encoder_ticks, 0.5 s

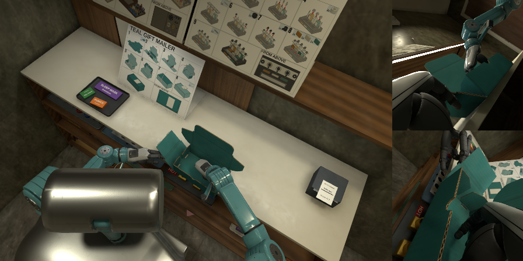R joints 50 23 -67 96 39 -56 -9, 483 -7 818, 23 -8 -97, 35 94 0, 28, tips 15 17 124, 15 77 126, 6 43 74. L joints -3 19 4 88 115 -57 -106, 434 191 812, 52 -59 -62, -32 53 -78, 27, tips 15 -17 125, 15 -75 126, 6 -43 74. Torso joints 313. Base. Camera 17 -193 1945, 47 25 -85, 53 -84 5
2614,2305,1288,3138,2495,1413,1941,28,15,17,124,15,77,126,6,43,74,2018,2265,2092,3053,3351,1398,846,27,15,-17,125,15,-75,126,6,-43,74,313,0,0,2048

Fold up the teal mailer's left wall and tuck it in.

2609,2303,1284,3124,2498,1421,1935,31,18,17,125,16,82,126,6,44,74,2226,2366,1983,2979,3331,1242,973,29,15,-17,125,15,-79,125,6,-43,74,312,0,0,2048
